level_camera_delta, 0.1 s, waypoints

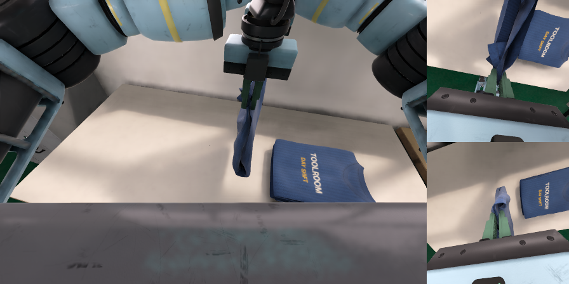R 132 228 483, 1 100 4, 96 0 -26, 7. L 77 230 288, 0 100 -1, 97 -1 -25, 8. Base. Head 0 52. Camera 1433, 0 79 62, 100 0 0

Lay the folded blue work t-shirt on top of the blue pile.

R500500500500500500499 L500500500500500500497 B497487500 E497501
